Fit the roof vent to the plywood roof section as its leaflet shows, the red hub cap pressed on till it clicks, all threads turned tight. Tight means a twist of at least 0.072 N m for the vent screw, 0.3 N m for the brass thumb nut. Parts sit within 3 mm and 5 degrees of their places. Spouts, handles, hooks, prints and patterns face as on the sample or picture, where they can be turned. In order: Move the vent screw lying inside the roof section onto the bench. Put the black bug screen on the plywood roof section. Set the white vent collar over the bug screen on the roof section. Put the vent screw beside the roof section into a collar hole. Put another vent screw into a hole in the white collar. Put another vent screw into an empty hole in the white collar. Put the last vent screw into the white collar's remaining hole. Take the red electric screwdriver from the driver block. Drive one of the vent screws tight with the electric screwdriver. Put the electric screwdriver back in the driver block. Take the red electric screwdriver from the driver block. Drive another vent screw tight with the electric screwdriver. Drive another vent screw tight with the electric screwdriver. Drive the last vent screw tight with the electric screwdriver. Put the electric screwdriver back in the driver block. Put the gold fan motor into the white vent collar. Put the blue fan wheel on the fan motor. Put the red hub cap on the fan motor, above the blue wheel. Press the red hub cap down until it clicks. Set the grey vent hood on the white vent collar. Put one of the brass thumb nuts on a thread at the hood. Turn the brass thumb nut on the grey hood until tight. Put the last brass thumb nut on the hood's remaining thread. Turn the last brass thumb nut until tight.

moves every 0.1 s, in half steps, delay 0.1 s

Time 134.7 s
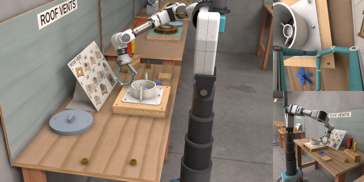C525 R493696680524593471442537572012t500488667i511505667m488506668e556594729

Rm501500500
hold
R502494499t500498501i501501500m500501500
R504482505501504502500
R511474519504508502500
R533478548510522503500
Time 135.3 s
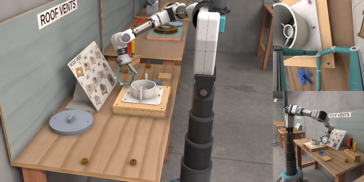C525 R493695680524593471442537573014t500486668i512507668m489507668e556594729

R556488578517536503500
R575498608524548505500
R586504623526556505500
R595506629528560504500
R600508628528562504500
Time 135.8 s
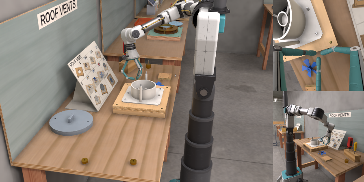C525 R502694697515596477461527588015t500486668i512507668m488507668e574589734

R604508624527562503500
R611508619525562504500
R619508614522564503500
R624506607520564503500
R631506600514564502500e611454478
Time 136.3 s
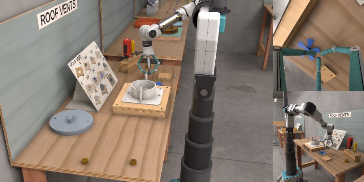C525 R525697726505599491508508599015t500486668i512507668m488507668e605578733

R635508594511564502500e609458472
R640508588510564503500e598460467
R639508581510562503500
R631508572508556501500
R615506564506548501500
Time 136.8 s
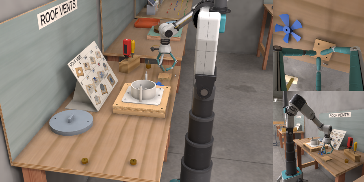C525 R552699745501600498550502587015t500486668i512507668m488507668e625570727

R588504549506538501500
R562502534503528500500
R536500518503516500500
hold
hold
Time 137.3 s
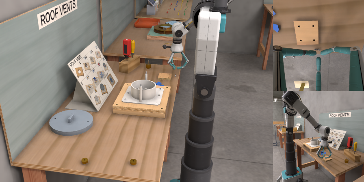C525 R567700754500600500568500573015t500486668i512507668m488507668e631566724

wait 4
R499498496
R496498495
hold
hold
hold
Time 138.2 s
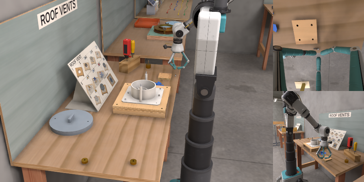C525 R567700754500600500568500573015t500486668i512507668m488507668e630566724

R500500497
R500516497
R502534499
R502552499
R499558498
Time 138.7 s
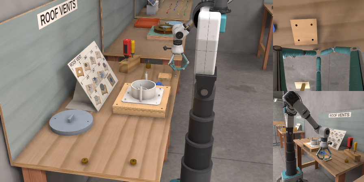C525 R567704754500600500568500573015t500486668i512507668m488507668e628567725

R500552497
R500538497
R502522496
hold
hold
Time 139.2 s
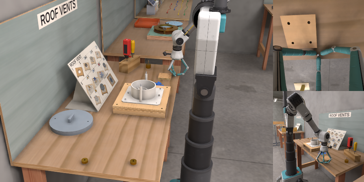C525 R567712754500600500568500573015t500486668i512507668m488507668e623570727

hold
hold
R500498497
Rt500505500i496497500m504497500
hold
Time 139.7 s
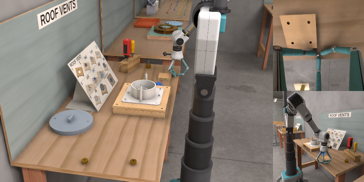C525 R567712754500600500568500573013t500487668i511506668m489507668e623570727

Rt500505500i495498500m504497500
Rt500501500i495498500m501499500
Ri495498500
Rt500502498i498499498m503498498
Rt500504498i499499497m504498497
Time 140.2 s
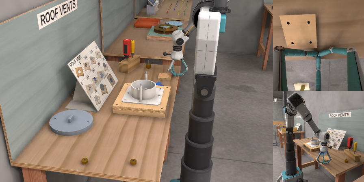C525 R567712754500600500568500573004t500491668i506504668m492504668e623570727

Rm504498498
Rt500502499i498498498
hold
hold
hold
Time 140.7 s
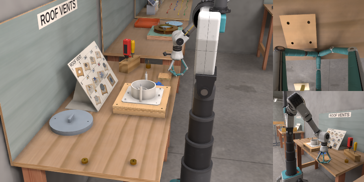C525 R567712754500600500568500573003t500492667i508504667m494504667e623570727

R498498511500506500500e497514502
R496498528500510500500e491516504
R494498542500518500500i497498498m501499499
R492498550500528500500
R492498553500540500500
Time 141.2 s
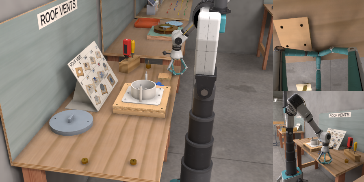C525 R566712760500600500574500567003t500492667i507504667m493504667e622572728

R494498552500550500500
R494498552500562500500
R492496550501570502500
R493496545501572502500i497498498m502500500
R495496536502564499500
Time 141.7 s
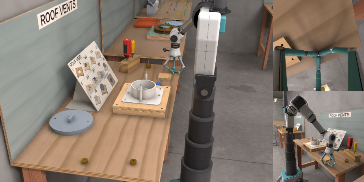C525 R565712771500600500595500530003t500492667i507504667m493504667e618574730

R497498522502544499500
hold
hold
hold
hold
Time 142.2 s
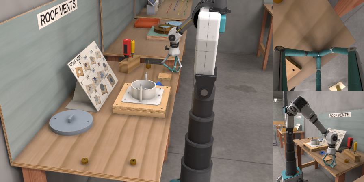C525 R564712774500600500599500512003t500492667i507504667m493504667e616575730

R502498496500500500500
Rt500501500i498499499m501500500
Rt500500501i499500500m500500501
Rt500499500i501501500m499500500
Rt500498500i502501500m498501500
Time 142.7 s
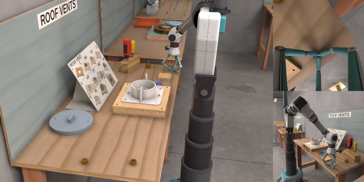C525 R565712774500600500599500512004t500491667i508504667m493504668e616575730

R500498497t500497500i502501500m498502500
Rt500497500i503501500m497502500
Rt500496500i502501500
hold
Rt500499500
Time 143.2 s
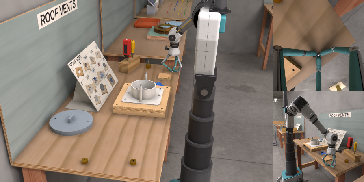C525 R564713774500600500599500512013t500487667i511506667m489506667e616575730

hold
hold
Rm499500500
hold
hold
R502496496
R502494496
Ri501501500
hold
R500496497
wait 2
R500482497500494500500t500497500i502501500m497502500
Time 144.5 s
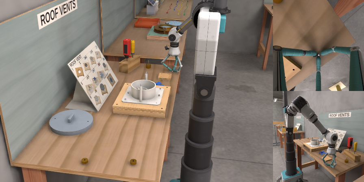C525 R565712774500600500599500512014t500487667i512507667m488507667e616575730

R500470497500484500500
R500466497500460500500
R502474496500436500500
R501484494500414500500e504504499
R500488497500404500500
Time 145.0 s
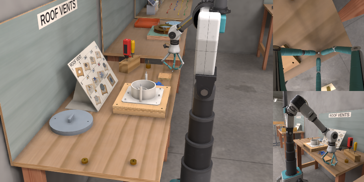C525 R565708774500600500591500541020t500484667i514508667m486508668e619573729

R500488497500398500500
R500488497500396500500
R500488497500394500500
R500488497500394500500
R502488496500394500500
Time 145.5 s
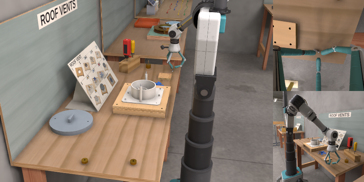C525 R564706774500600500541500591020t500484667i514508667m485508668e620573729

R502488496500396500500e498504501
R500486497500396500500e498504501
R500486497500396500500e500504500
R500486497500394500500e498504501
R502488496500394500500e497506502
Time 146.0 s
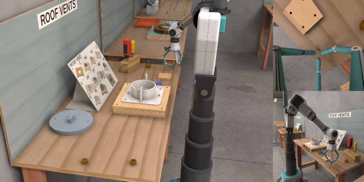C525 R564704774500600500470500595020t500484667i514508667m485508668e622572728

R500488497500394500500e498506501
R500488497500394500500
R500488497502394499500
R502488496502394499500
R502488496500396500500
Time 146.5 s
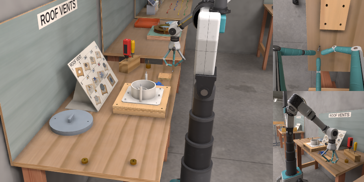C525 R564702774500600500417500556020t500484667i514508667m485508668e623572728

R500488497500396500500
R498488497500394500500
R499488496500394500500e498506501
R500488497500394500500e498506501
R500488497500394500500e500506500
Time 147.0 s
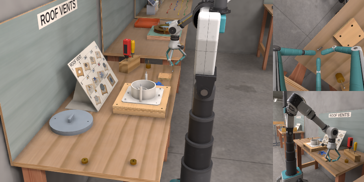C525 R564700774500600500401500486020t500484667i514508667m485508668e623571727

R502488496502394499500
R502488496502396499500
R502488496500404500500
R500488497500416500500
R499492498500434500500
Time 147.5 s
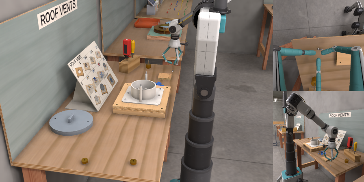C525 R565698774500600500438500421020t500484667i514508667m485508668e624571727

R500494497500452500500
R500496497500470500500
hold
hold
R500496497
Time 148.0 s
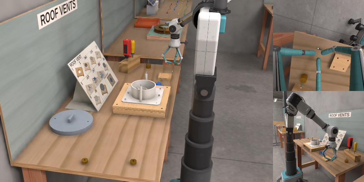C525 R565698774500600500457500410020t500484667i514508667m485508668e624570727

hold
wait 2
R502518499502504499500
R502542499502506499500
R502562499500506500500
R502568499500506500500
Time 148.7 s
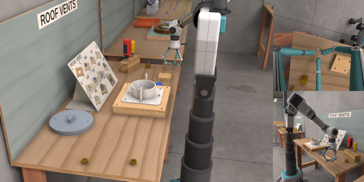C525 R565702774500600500455500410020t500484667i514508667m485508668e623571728

R502558499
R500544497
R500526497
hold
hold
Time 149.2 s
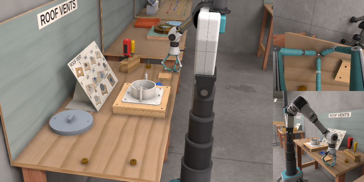C525 R565712774500600500454500411020t500484667i514508667m485508668e616575730

hold
hold
R502496496t500504500i496498500m504497500
hold
Rt500504500i496498500m504498500
Rt500504500i496498500m505498500
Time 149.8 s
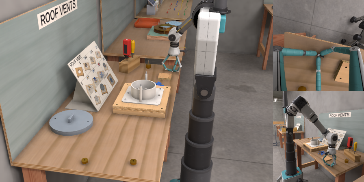C525 R565712774500600500454500411011t500488667i510506667m489506667e616575730

Rt500504500i496498500m504498500
Rt500504500i496498500m504497500
Rt500504500i496497500m504497500
R500498497t500501499i498499498m502499498
R500502497t500503497i496497496m505497496
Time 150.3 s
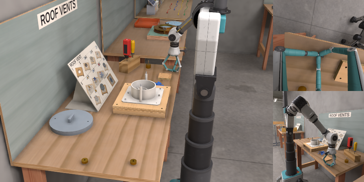C525 R565712774500600500454500411003t500492668i507504668m493504668e616575730

Rt500506495i493496494m507496494
R500502497i493496496m507496496
R502502496
R502502496t500504498
hold
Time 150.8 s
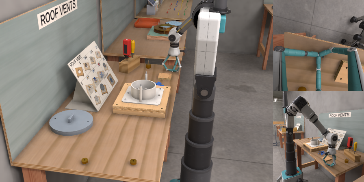C525 R565713774500600500454500411002t500492666i506504666m494504666e616575730

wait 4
R500494497
R500488497
R500478497
R499468496
R501462494
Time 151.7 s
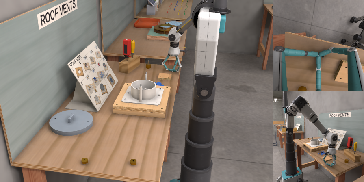C525 R565711774500600500454500411002t500492666i506504667m494504667e617574730

R502462496
R502472496
hold
R500492497
hold
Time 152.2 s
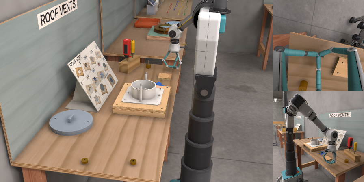C525 R565706774500600500454500411002t500492666i506504667m494504667e620572729

hold
B496501500
B486503500
B472506501
B459508501
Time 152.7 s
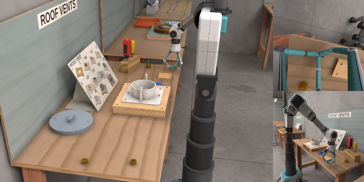C525 R569706772501600500454500411002t500492666i506504667m494503667e625572726

B449510501
B443511502
B442512502
B446511501
B454509501
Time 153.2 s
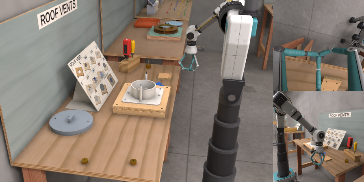C525 R594706760500600500454500411002t500492666i506504667m494503667e647572717

B464507501
B478504500
hold
hold
hold
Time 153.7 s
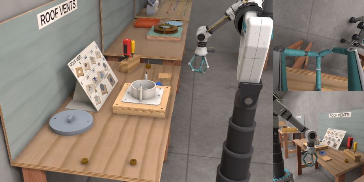C525 R606706755500600500454500411002t500492666i506504667m494503667e661572710

hold
hold
hold
hold
hold
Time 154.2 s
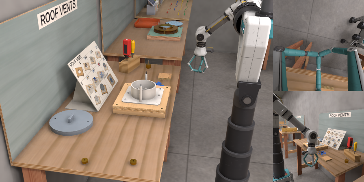C525 R606706755500600500454500411002t500492666i506504667m494503667e661572710

hold
R492494476503498500500
R480490450503494500500
R465486412507490500500
R453482383509488498500
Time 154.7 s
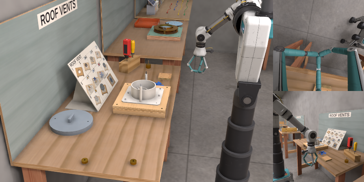C525 R603705749500600502456502410002t500492666i506504667m494503667e662571710

R444480360510486500500
R438480349510484500500e500504500
R437480345510482500500
R435480344510482500500
R433480346513482500500
